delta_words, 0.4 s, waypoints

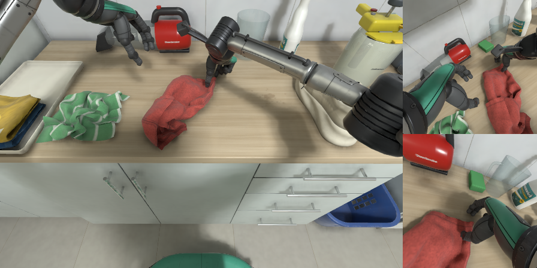R 33 397 538, -19 98 6, 37 2 93, 50, tips 15 14 125, 24 79 126, 7 79 125, -10 41 66, -21 39 60. L -147 263 462, 30 95 -6, -18 -1 -98, 54, tips 15 -12 124, 24 -82 125, 7 -81 125, -10 -40 66, -22 -39 59. Base. Head 0 46. Camera 1294, 0 80 61, 100 0 0

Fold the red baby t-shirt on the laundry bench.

R left 2 down 1 near 5 tipnear 1 close 20t501515498i499492499m500493499r500500497l500500497 L right 0t500500500i500500500m500500500r500500500l500500500
